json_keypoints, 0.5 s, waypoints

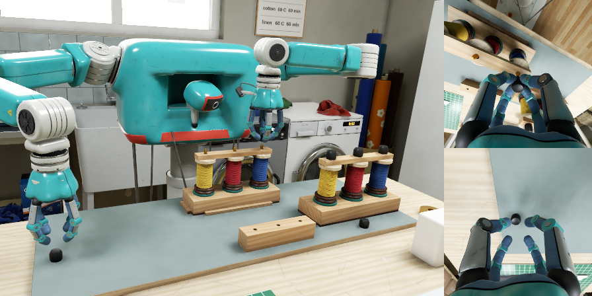R 467 -393 72, -1 0 -100, 71 71 -1, 34, tips 0 -24 123, 24 0 123, 0 24 123, -24 0 123. L 337 108 192, -1 1 -100, -95 31 1, 14, tips 0 13 122, 13 0 122, 0 -14 123, -15 0 122. Base. Camera 1123 -358 422, -88 39 -28, 39 92 5
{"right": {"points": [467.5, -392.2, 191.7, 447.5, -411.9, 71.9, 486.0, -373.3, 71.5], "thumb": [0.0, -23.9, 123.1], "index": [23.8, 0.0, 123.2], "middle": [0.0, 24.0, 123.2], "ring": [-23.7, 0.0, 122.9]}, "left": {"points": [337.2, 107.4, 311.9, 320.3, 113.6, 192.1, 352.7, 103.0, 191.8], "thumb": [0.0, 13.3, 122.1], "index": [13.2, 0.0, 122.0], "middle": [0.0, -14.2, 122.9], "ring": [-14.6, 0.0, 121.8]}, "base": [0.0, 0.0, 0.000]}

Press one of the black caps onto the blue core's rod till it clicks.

{"right": {"points": [467.5, -392.1, 191.7, 447.5, -411.8, 71.9, 486.0, -373.2, 71.5], "thumb": [0.0, -24.1, 122.4], "index": [24.2, 0.0, 123.3], "middle": [0.0, 24.5, 123.0], "ring": [-24.0, 0.0, 122.8]}, "left": {"points": [333.8, 106.0, 300.1, 323.7, 110.0, 180.2, 342.7, 103.7, 180.0], "thumb": [0.0, -14.5, 101.2], "index": [-23.7, 0.0, 89.3], "middle": [0.0, 25.9, 86.5], "ring": [21.8, 0.0, 89.6]}, "base": [0.2, 0.0, 0.000]}
